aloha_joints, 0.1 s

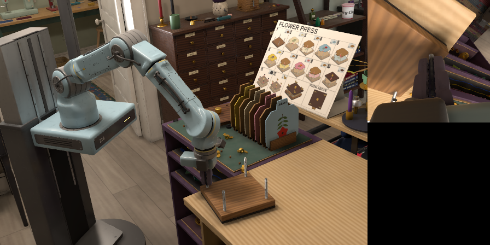R joints 18 61 3 73 -18 53 59, 669 -180 55, 0 -1 -100, -100 -6 0, 7. Torso joints 569. Base. Camera 1143 -1207 788, -42 80 -42, 90 42 -10
[0.316, 1.060, 0.056, 1.280, -0.320, 0.929, 1.027, 0.10, 0.569, 0.000, 0.000, 0.000]

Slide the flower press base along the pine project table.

[0.375, 1.001, 0.094, 1.426, -0.343, 0.834, 0.907, 0.00, 0.569, 0.000, 0.000, 0.000]
